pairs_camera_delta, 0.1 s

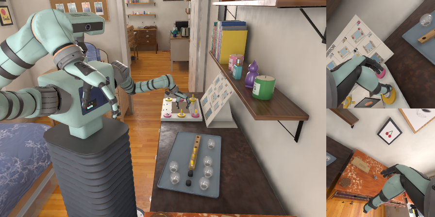R -149 0 514, 2 90 43, 88 19 -44, 81, tips 13 -10 103, 18 89 104, 3 90 105. L 126 -8 1398, 4 91 40, -100 4 1, 43, tips 13 -12 105, 18 -67 106, 3 -67 105. Base. Camera 713, -2 -90 -43

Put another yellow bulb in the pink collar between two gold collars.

R: position x=+1 y=+1 z=+0 rotation rx=+0.1 ry=+0.0 rz=+0.0 | L: position x=+7 y=+30 z=-57 rotation rx=+0.5 ry=+8.1 rz=+4.1 grip=+1 thumb thumb_x=+0 thumb_y=-1 thumb_z=+0 index index_x=+0 index_y=+0 index_z=+0 middle middle_x=+0 middle_y=+0 middle_z=+1 | base forward=+0 left=+0 turn_left=+0.0
